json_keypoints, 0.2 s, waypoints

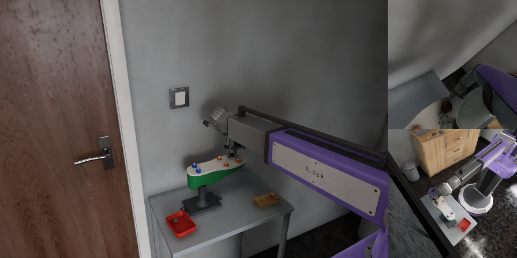R 748 -71 209, 1 1 -100, 31 -95 -1, 15, tips 15 24 122, 15 71 123, 6 36 87, -9 31 79, -18 32 70. Base. Camera -53 488 755, 83 -39 -41, -43 -90 -2
{"arm": {"points": [746.8, -72.6, 329.3, 742.1, -54.5, 209.5, 752.9, -87.3, 209.1], "thumb": [15.2, 24.2, 122.1], "index": [14.9, 71.1, 123.0], "middle": [6.5, 36.3, 86.9], "ring": [-8.6, 31.4, 78.6], "little": [-18.0, 32.2, 70.2]}, "base": [0.0, 0.0, 0.000]}

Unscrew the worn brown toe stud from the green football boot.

{"arm": {"points": [748.8, -71.0, 327.2, 748.0, -56.8, 207.3, 748.9, -83.8, 207.1], "thumb": [15.2, 28.8, 122.1], "index": [15.9, 65.1, 123.0], "middle": [6.2, 35.7, 86.4], "ring": [-8.6, 31.3, 78.1], "little": [-17.6, 32.6, 70.3]}, "base": [0.1, -0.1, 0.000]}
